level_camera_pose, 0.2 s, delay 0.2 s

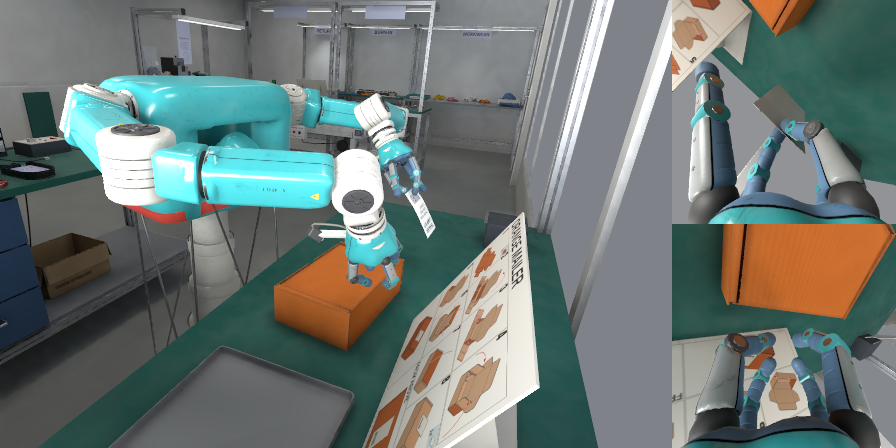R 89 330 602, 25 87 43, 79 -44 42, 30, tips 0 -22 124, 21 0 123, 0 22 123, -22 0 123. L 192 268 895, 46 77 -43, -71 62 34, 0, tips 0 4 122, 84 0 118, 0 -4 123, -81 0 120. Base. Camera 475, 2 37 93, 100 -5 0
R522582400525587543579456542030t500500500i500500500m500500500r500500500 L548567474546577457429562534000t500500500i500500500m500500500r500500500 B500500500

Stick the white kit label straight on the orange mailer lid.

Rm500499500r501500500 L530567450545578456430561536000t500485490i501500500m500523483r495500497
